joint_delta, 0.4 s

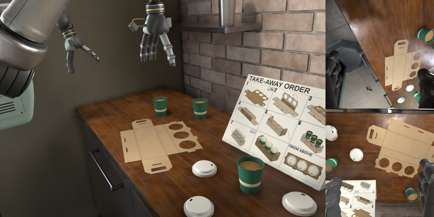R joints 144 20 -130 94 -71 48 64, 537 -156 1290, 0 0 -100, 0 100 0, 126, tips 0 -75 145, 23 74 147, 0 74 147, -23 74 147. L joints 1 112 9 114 -70 31 -85, 452 417 1218, 20 -25 -95, 83 -47 31, 126, tips 0 76 145, 23 -74 147, 0 -74 147, -23 -74 147. Torso joints 842. Base. Camera 47 -909 1452, 51 78 -36, 82 -57 -8

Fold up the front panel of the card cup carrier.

R500500499499500500499500 L653385350489507488689500 B500500500
